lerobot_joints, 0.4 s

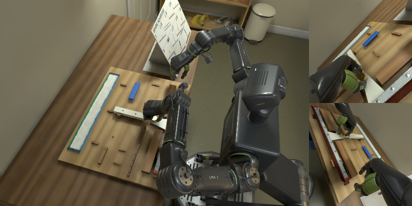R joints 124 69 -87 126 -76 77 -152, 366 -206 85, 0 1 -100, 84 55 0, 18, tips 15 24 124, 16 70 125, 6 43 74, -10 40 66, -21 39 60. L joints 126 30 -97 116 86 -77 78, 422 36 60, 0 0 -100, -98 19 0, 16, tips 14 -24 125, 16 -66 125, 6 -44 74, -10 -40 66, -21 -39 60. Torso joints 198. Base. Camera 289 621 945, 13 -59 -79, -96 -27 4
{"right_j1.pos": 124.3, "right_j2.pos": 69.5, "right_j3.pos": -87.4, "right_j4.pos": 125.9, "right_j5.pos": -75.6, "right_j6.pos": 77.0, "right_j7.pos": -151.8, "right_grip.pos": 18, "right_thumb_x.pos": 15.1, "right_thumb_y.pos": 24.2, "right_thumb_z.pos": 124.3, "right_index_x.pos": 15.6, "right_index_y.pos": 70.0, "right_index_z.pos": 124.9, "right_middle_x.pos": 6.1, "right_middle_y.pos": 43.5, "right_middle_z.pos": 73.9, "right_ring_x.pos": -9.9, "right_ring_y.pos": 40.0, "right_ring_z.pos": 66.2, "right_little_x.pos": -21.4, "right_little_y.pos": 39.2, "right_little_z.pos": 59.9, "left_j1.pos": 125.8, "left_j2.pos": 29.8, "left_j3.pos": -97.1, "left_j4.pos": 116.5, "left_j5.pos": 86.2, "left_j6.pos": -77.3, "left_j7.pos": 78.1, "left_grip.pos": 17, "left_thumb_x.pos": 14.2, "left_thumb_y.pos": -23.8, "left_thumb_z.pos": 124.5, "left_index_x.pos": 15.5, "left_index_y.pos": -66.5, "left_index_z.pos": 125.3, "left_middle_x.pos": 6.3, "left_middle_y.pos": -43.7, "left_middle_z.pos": 74.1, "left_ring_x.pos": -9.9, "left_ring_y.pos": -39.9, "left_ring_z.pos": 66.5, "left_little_x.pos": -21.0, "left_little_y.pos": -39.4, "left_little_z.pos": 59.7, "t1.pos": 198.2, "forward.pos": 0.0, "left.pos": 0.0, "turn_left.pos": 0.0}

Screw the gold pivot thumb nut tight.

{"right_j1.pos": 124.3, "right_j2.pos": 69.5, "right_j3.pos": -87.4, "right_j4.pos": 125.9, "right_j5.pos": -75.6, "right_j6.pos": 77.0, "right_j7.pos": -151.8, "right_grip.pos": 18, "right_thumb_x.pos": 15.2, "right_thumb_y.pos": 24.0, "right_thumb_z.pos": 124.3, "right_index_x.pos": 15.5, "right_index_y.pos": 69.9, "right_index_z.pos": 124.8, "right_middle_x.pos": 6.5, "right_middle_y.pos": 42.9, "right_middle_z.pos": 74.0, "right_ring_x.pos": -9.9, "right_ring_y.pos": 40.0, "right_ring_z.pos": 65.7, "right_little_x.pos": -21.6, "right_little_y.pos": 39.5, "right_little_z.pos": 59.2, "left_j1.pos": 125.8, "left_j2.pos": 30.2, "left_j3.pos": -97.0, "left_j4.pos": 116.8, "left_j5.pos": 86.5, "left_j6.pos": -77.5, "left_j7.pos": 77.8, "left_grip.pos": 13, "left_thumb_x.pos": 15.3, "left_thumb_y.pos": -25.5, "left_thumb_z.pos": 123.9, "left_index_x.pos": 15.5, "left_index_y.pos": -60.5, "left_index_z.pos": 125.4, "left_middle_x.pos": 6.3, "left_middle_y.pos": -43.8, "left_middle_z.pos": 74.3, "left_ring_x.pos": -10.0, "left_ring_y.pos": -39.8, "left_ring_z.pos": 66.4, "left_little_x.pos": -20.7, "left_little_y.pos": -39.4, "left_little_z.pos": 59.7, "t1.pos": 198.2, "forward.pos": 0.0, "left.pos": 0.0, "turn_left.pos": 0.0}
